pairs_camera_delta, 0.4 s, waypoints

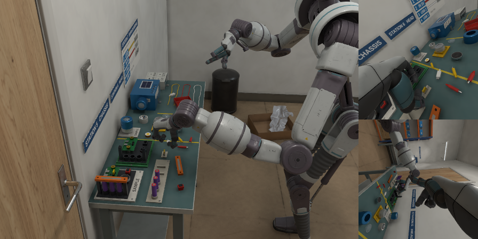R 142 -283 1802, -81 56 15, 0 25 -97, 0, tips 81 107 104, 24 71 156, 8 55 93. L -64 106 1628, -5 82 57, 80 37 -47, 12, tips 24 -34 133, 26 -79 135, 8 -55 92. Base. Camera 1807, -1 -85 -52

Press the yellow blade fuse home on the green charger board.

R: position x=+0 y=+0 z=+0 thumb thumb_x=-49 thumb_y=-57 thumb_z=-8 index index_x=+0 index_y=+0 index_z=+0 middle middle_x=+0 middle_y=+0 middle_z=+0 | L: position x=+1 y=+6 z=+1 rotation rx=+0.0 ry=-11.8 rz=-6.7 grip=-12 thumb thumb_x=+1 thumb_y=-10 thumb_z=-3 index index_x=+1 index_y=+7 index_z=-3 middle middle_x=+1 middle_y=+0 middle_z=-1 | base forward=+0 left=+0 turn_left=+0.0
